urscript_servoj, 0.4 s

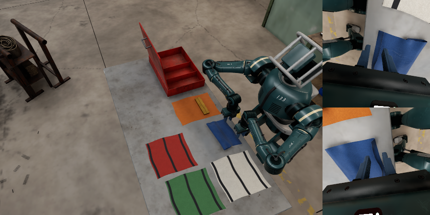R joints 82 35 -95 132 79 -87 8, 290 -93 50, 0 -1 -100, -100 0 0, 30. L joints 81 25 -94 129 79 -89 14, 277 45 51, 0 -1 -100, 100 -2 0, 30. Torso joints 340. Base. Camera 987 610 1319, -19 -59 -78, -94 34 -3
servoj([1.4356, 0.6127, -1.6650, 2.3114, 1.3769, -1.5244, 0.1398]) # right
rq_move(186) # right
servoj([1.4147, 0.4313, -1.6442, 2.2557, 1.3755, -1.5477, 0.2434]) # left
rq_move(186) # left
set_torso([0.340])
set_base([0.000, 0.000, 0.0000])

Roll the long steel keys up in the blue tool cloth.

servoj([1.4401, 0.6217, -1.6610, 2.3130, 1.3855, -1.5270, 0.1323]) # right
servoj([1.4178, 0.4281, -1.6394, 2.2455, 1.3819, -1.5495, 0.2362]) # left
rq_move(161) # left
